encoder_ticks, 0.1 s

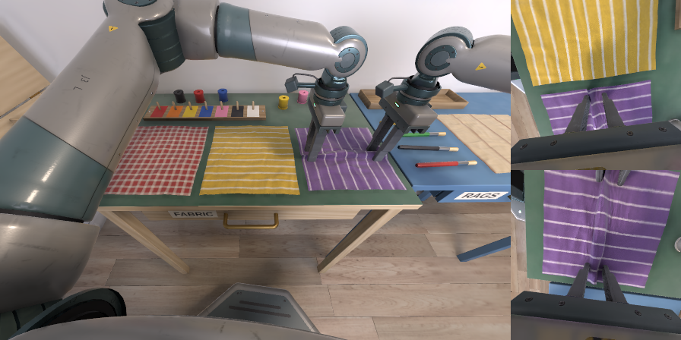R joints 107 52 -99 109 -79 90 -41, 565 -293 813, 0 0 -100, 99 13 0, 31. L joints 107 3 -99 91 107 -82 3, 541 -104 813, 0 0 -100, 99 13 0, 30. Torso joints 472. Base. Camera 132 8 1194, 64 8 -76, 12 -99 0
3260,2637,922,3292,1147,3076,1586,31,3270,2080,923,3086,3268,1115,2084,30,472,0,0,2048

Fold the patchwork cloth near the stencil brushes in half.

3258,2637,921,3292,1146,3075,1586,24,3270,2080,923,3085,3269,1115,2083,24,472,0,0,2048
